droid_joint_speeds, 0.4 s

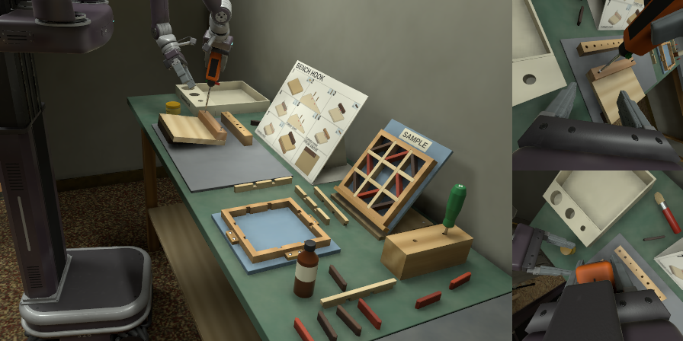R joints -32 60 16 65 44 34 -75, 481 177 230, -3 45 -89, 94 -29 -17, 46. L joints 35 34 75 68 -90 -44 -135, 386 230 149, 43 -54 -72, -31 -84 45, 75. Torso joints 909. Base. Camera 333 -1431 637, 18 87 -45, 98 -16 6

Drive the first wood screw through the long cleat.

[0.00, 0.02, 0.01, -0.01, 0.01, -0.01, -0.02, 0.61, 0.00, 0.00, 0.00, 0.00, 0.00, 0.00, 0.00, 0.20, 0.000, 0.000, 0.000, 0.000]
